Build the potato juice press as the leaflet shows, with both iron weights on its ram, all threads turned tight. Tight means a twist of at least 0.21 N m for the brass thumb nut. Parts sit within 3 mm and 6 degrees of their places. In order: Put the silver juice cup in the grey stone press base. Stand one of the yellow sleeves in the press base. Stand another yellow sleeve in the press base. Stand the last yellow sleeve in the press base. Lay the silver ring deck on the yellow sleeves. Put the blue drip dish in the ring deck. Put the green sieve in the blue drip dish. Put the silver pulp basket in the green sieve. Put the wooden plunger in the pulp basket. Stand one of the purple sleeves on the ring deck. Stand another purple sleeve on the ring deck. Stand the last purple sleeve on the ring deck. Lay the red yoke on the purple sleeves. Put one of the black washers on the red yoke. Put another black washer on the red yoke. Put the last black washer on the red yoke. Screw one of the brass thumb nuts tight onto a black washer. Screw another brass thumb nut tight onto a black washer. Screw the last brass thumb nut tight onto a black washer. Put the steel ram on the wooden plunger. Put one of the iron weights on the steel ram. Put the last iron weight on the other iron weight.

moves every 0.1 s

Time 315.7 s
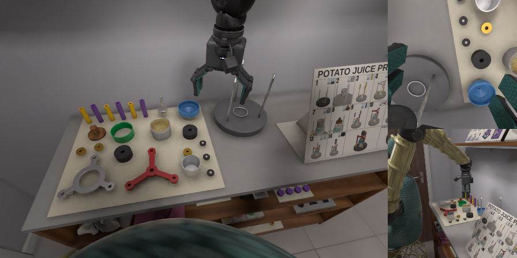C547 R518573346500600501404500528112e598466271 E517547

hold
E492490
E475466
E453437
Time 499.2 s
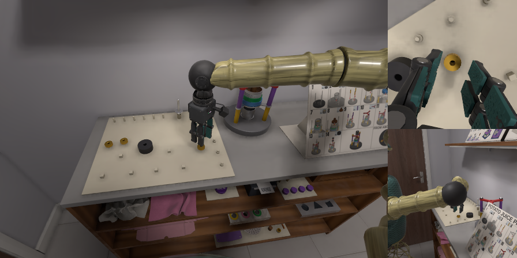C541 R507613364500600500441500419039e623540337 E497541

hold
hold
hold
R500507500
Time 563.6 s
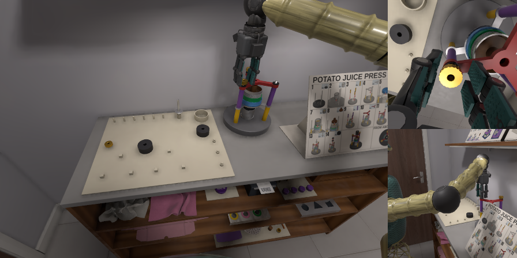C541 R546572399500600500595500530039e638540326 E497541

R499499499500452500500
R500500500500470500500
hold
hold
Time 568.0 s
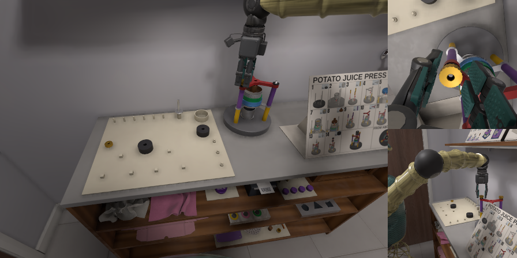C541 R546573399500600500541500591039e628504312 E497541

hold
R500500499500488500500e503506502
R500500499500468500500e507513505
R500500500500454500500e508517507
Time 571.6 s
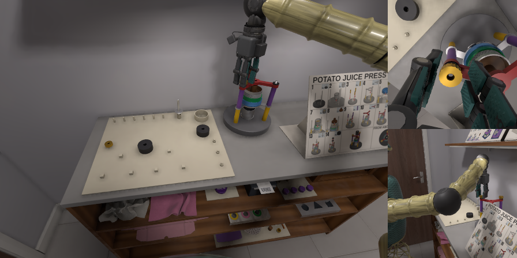C541 R546573399500600500578500562039e638543327 E497541

hold
hold
hold
R501500501500504500500
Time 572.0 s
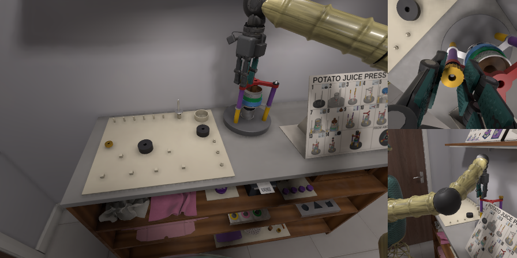C541 R546573399500600499578500562026e638543327 E497541

R501500501500522500500e501498498
R501500501501541499500
R501500501500550499500e500492497
R500500501500552499500e500494498
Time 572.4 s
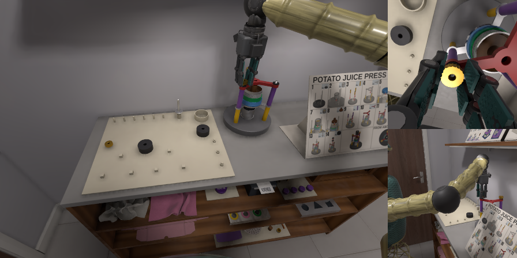C541 R546573399500600499600500508026e638540326 E497541

R500500501500553499500
R500500501500552499500e500491496
R500500501500553499500
R500500501500552499500e499491497
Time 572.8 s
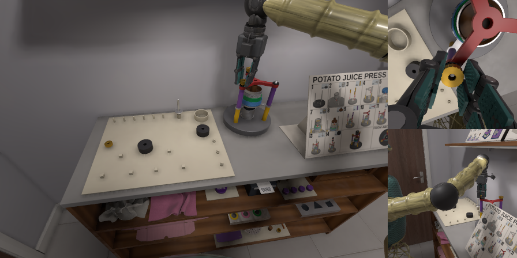C541 R546573399499600499577500436026e638536324 E497541

R500500501500552499500
R499500501500552499500e498490497
R499500501500552498500
R499500501500553499500e497490498
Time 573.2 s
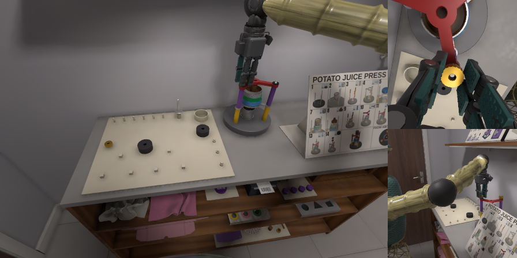C541 R546573399500600500510500401026e638532323 E497541

R499500501500553499500
R499500501500552500500e498491497
R499500502500553500500
R499500502500553500500e497490497
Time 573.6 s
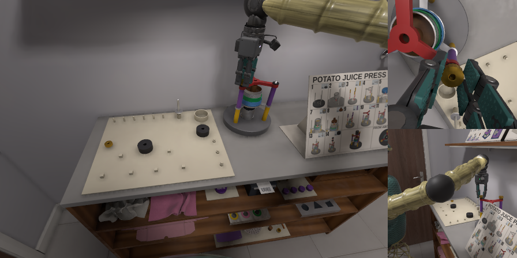C541 R546573398500600500438500422026e637528321 E497541

R499500502500552500500
R499500502500552500500e497489496
R499500502500553499500
R499500502500553499500e496488496
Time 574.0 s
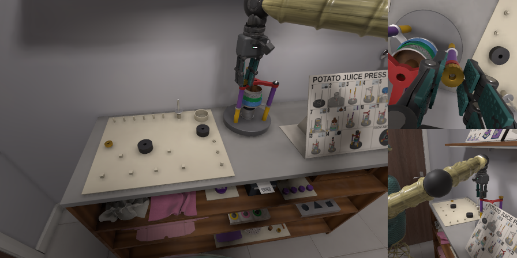C541 R546573398500600499401500488026e636523319 E497541

R499500502501552499500
R499500502501552499500e496487495
R500500502501553499500
R500500502500552499500e495486495
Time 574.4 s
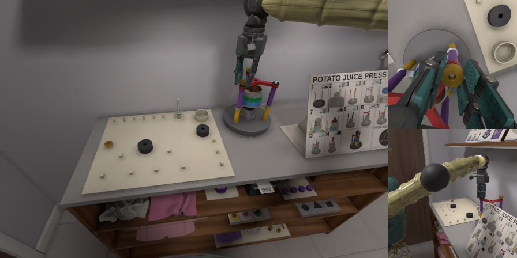C541 R546573398500600500420500561026e634517317 E497541

R500500502500552499500e495487496
R500500502500552499500
R500500502500553499500e492484495
R500500502500552499500
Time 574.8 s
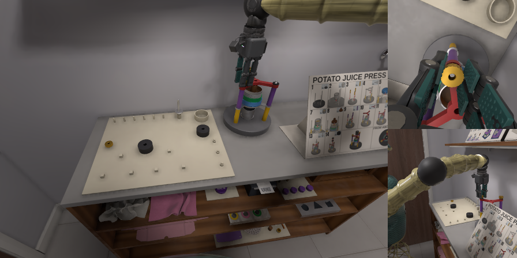C541 R546573398500600500485500599026e632511315 E497541

R500500502500549499500e492485495
R500500502500544499500
R500500501500530499500e494490497
R500500501500516499513
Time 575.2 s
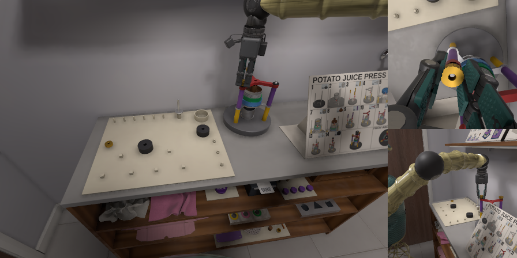C541 R546573398500600500537500593027e629506312 E497541

hold
R499499501500502500500
R499499500
R499500499500497500500
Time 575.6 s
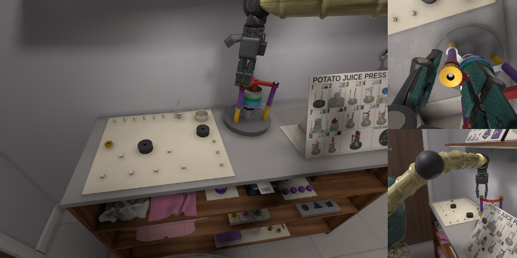C541 R546573399500600500540500592039e629505312 E497541

R500500499500478500500e505508503
R500500500500459500500
R500500500500450500500e508517506
R500500500500449501500
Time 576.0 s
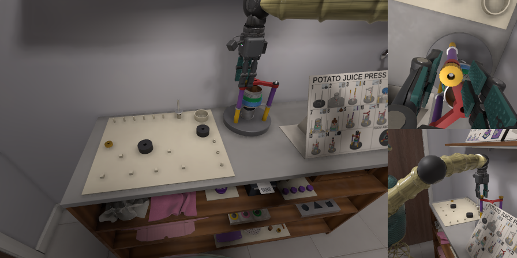C541 R546573399500600500481500598039e631509314 E497541

R500500500500449501500e508517506
R499500500500449500500e507516507
R499500500500448500500
R500500500500449500500e505514505
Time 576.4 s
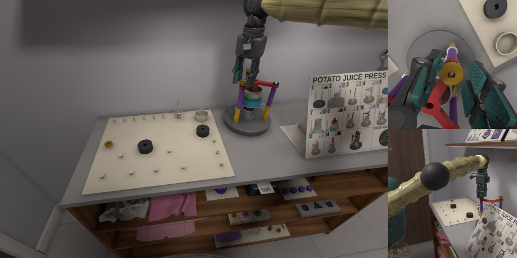C541 R546573399500600500418500557039e634516316 E497541

R500500499500449500500
R500500500500449500500e505515505
R499500500500449501500
R499500500500448501500e504514505
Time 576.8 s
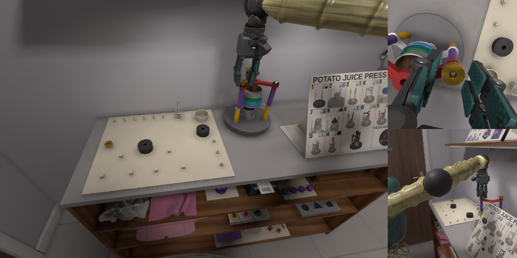C541 R546573399500600500401500484039e636522319 E497541

R500499499500448500500
R499500500500449500500e502512505
R499500500500449500500
R500500500500449500500e502512505
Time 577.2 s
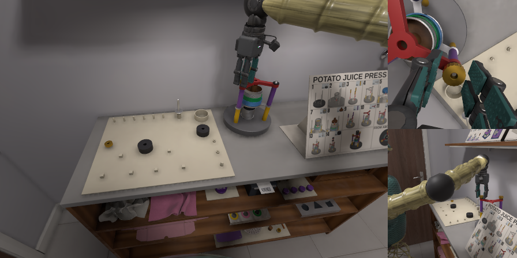C541 R546573399500600500440500420039e637527320 E497541

R500500499500449500500
R499500499500448501500e503512504
R499500500500449501500
R500500500500449500500e501510504
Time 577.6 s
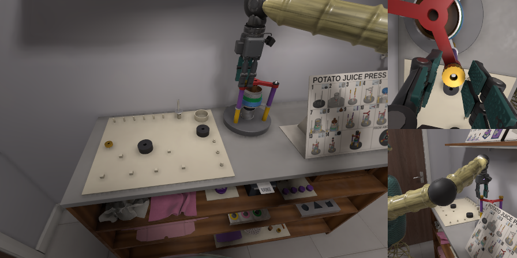C541 R546573399500600500513500401039e637532322 E497541

R500500500500448500500
R499500500500448500500e501511504
R499499500501449501500
R500500500500449500500e501511504
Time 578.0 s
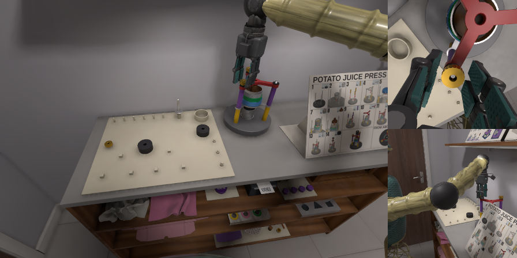C541 R546573399500600500579500438039e638536324 E497541

R500499499500449500500
R499501500500448500500e500510504
R499500500500448500500
R500500500500449501500e500509504
